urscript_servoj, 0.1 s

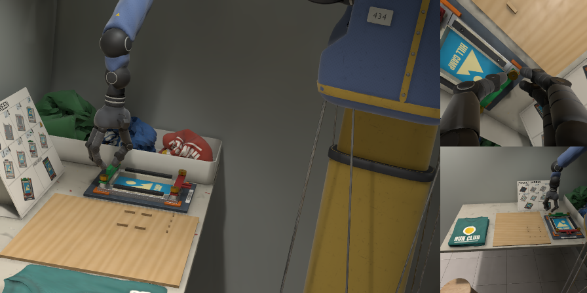R joints 65 105 -113 112 -44 -10 126, 261 -754 116, 0 0 -100, 83 -56 0, 24, tips 0 -24 176, 15 21 177, -15 23 178. Torso joints 948. Camera 2032 233 803, -90 -33 -28, -38 92 15
servoj([1.1428, 1.8265, -1.9649, 1.9533, -0.7671, -0.1813, 2.2001])
rq_move(215)
set_thumb([0.000, -0.024, 0.176])
set_index([0.015, 0.021, 0.177])
set_middle([-0.015, 0.023, 0.178])
set_torso([0.948])

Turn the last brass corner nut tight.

servoj([1.1491, 1.8275, -1.8707, 2.0217, -0.8742, -0.1977, 2.1641])
rq_move(165)
set_thumb([0.000, -0.041, 0.177])
set_index([0.015, 0.040, 0.178])
set_middle([-0.015, 0.041, 0.178])
